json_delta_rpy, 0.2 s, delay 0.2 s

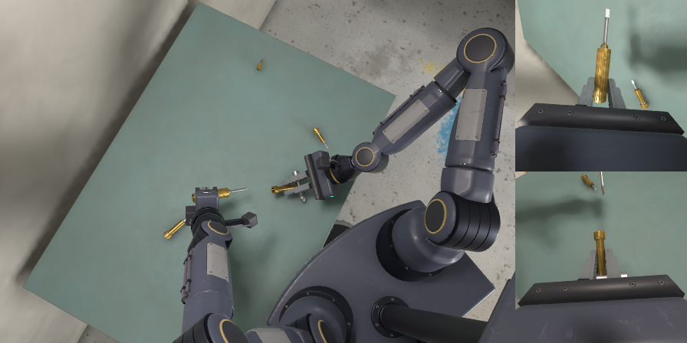R 350 -13 40, 33 76 -56, 91 -41 -1, 14. L 438 171 132, 52 -22 -83, -65 52 -55, 21. Base. Camera 216 189 1212, 18 -14 -97, -61 -79 0

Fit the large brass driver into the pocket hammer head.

{"right": {"position": {"x": 0.4, "y": -0.3, "z": -0.2}, "grip": 0.01}, "left": {"position": {"x": -6.7, "y": -15.4, "z": -9.0}, "rotation": {"roll": 0.3, "pitch": -0.5, "yaw": 0.0}, "grip": 0.01}}
